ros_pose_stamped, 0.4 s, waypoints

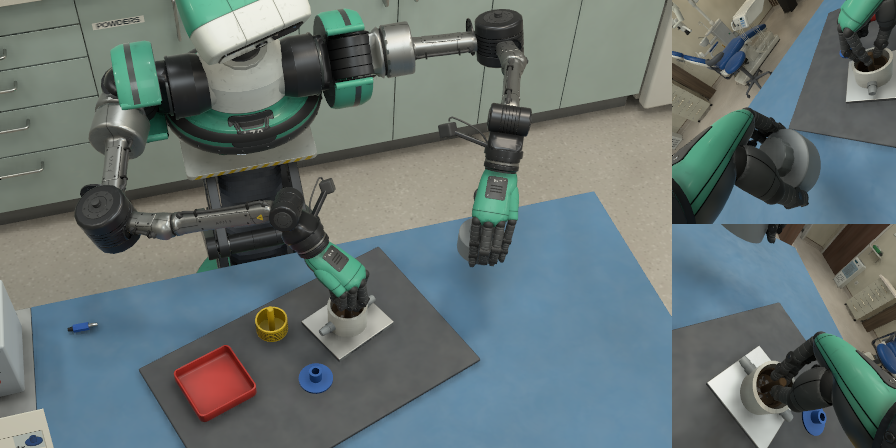R 536 89 944, 0 1 -100, 69 72 1, 4, tips 15 36 125, 24 54 127, 6 56 126, -10 40 66, -21 39 59. L 519 337 1014, 0 -1 -100, -89 46 -1, 79, tips 15 1 125, 21 -97 127, 4 -89 126, -12 -92 122, -27 -93 108. Base. Camera 1546 -167 2294, -65 15 -74, 24 97 -1
right_pose: {position: {x: 0.5358, y: 0.0894, z: 0.9435}, orientation: {x: -0.374, y: -0.927, z: -0.004, w: 0.001}}
right_gripper: {position: 0.0044}
right_thumb: {thumb_x: 0.0151, thumb_y: 0.0355, thumb_z: 0.1253}
right_index: {index_x: 0.0244, index_y: 0.0537, index_z: 0.1265}
right_middle: {middle_x: 0.0064, middle_y: 0.0563, middle_z: 0.1261}
right_ring: {ring_x: -0.0099, ring_y: 0.0402, ring_z: 0.0659}
right_little: {little_x: -0.0214, little_y: 0.0391, little_z: 0.0593}
left_pose: {position: {x: 0.5189, y: 0.3369, z: 1.0140}, orientation: {x: 0.521, y: -0.853, z: 0.007, w: 0.002}}
left_gripper: {position: 0.0792}
left_thumb: {thumb_x: 0.0153, thumb_y: 0.0011, thumb_z: 0.1251}
left_index: {index_x: 0.0212, index_y: -0.0969, index_z: 0.1268}
left_middle: {middle_x: 0.0035, middle_y: -0.0893, middle_z: 0.1256}
left_ring: {ring_x: -0.0124, ring_y: -0.0920, ring_z: 0.1218}
left_little: {little_x: -0.0270, little_y: -0.0926, little_z: 0.1080}
base: {forward: 0.0000, left: 0.0000, turn_left: 0.000}

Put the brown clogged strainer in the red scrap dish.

right_pose: {position: {x: 0.5354, y: 0.0887, z: 0.9491}, orientation: {x: -0.374, y: -0.927, z: -0.004, w: 0.001}}
right_gripper: {position: 0.0000}
right_thumb: {thumb_x: 0.0160, thumb_y: 0.0504, thumb_z: 0.1202}
right_index: {index_x: 0.0232, index_y: 0.0494, index_z: 0.1234}
right_middle: {middle_x: 0.0060, middle_y: 0.0516, middle_z: 0.1227}
right_ring: {ring_x: -0.0099, ring_y: 0.0402, ring_z: 0.0618}
right_little: {little_x: -0.0204, little_y: 0.0391, little_z: 0.0563}
left_pose: {position: {x: 0.5189, y: 0.3368, z: 1.0144}, orientation: {x: 0.521, y: -0.853, z: 0.007, w: 0.002}}
left_gripper: {position: 0.0641}
left_thumb: {thumb_x: 0.0157, thumb_y: -0.0183, thumb_z: 0.1267}
left_index: {index_x: 0.0205, index_y: -0.0903, index_z: 0.1281}
left_middle: {middle_x: 0.0045, middle_y: -0.0823, middle_z: 0.1248}
left_ring: {ring_x: -0.0124, ring_y: -0.0922, ring_z: 0.1218}
left_little: {little_x: -0.0271, little_y: -0.0933, little_z: 0.1077}
